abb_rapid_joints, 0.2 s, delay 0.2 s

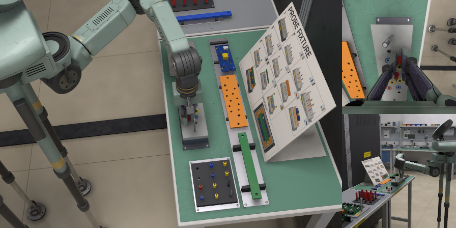R joints -20 105 80 118 72 92 12, 539 -275 867, 0 -1 -100, -93 37 0, 9. Torso joints 573. Camera 201 -952 1918, 23 55 -81, 89 -45 -6
MoveAbsJ [-20.0,104.6,79.6,117.6,72.4,92.0,12.2], vmax, fine, tool0;
g_MoveTo 8.6;
Set_torso [572.6];

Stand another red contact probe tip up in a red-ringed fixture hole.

MoveAbsJ [-20.0,104.6,79.6,117.8,72.4,91.9,12.1], vmax, fine, tool0;
g_MoveTo 23.6;
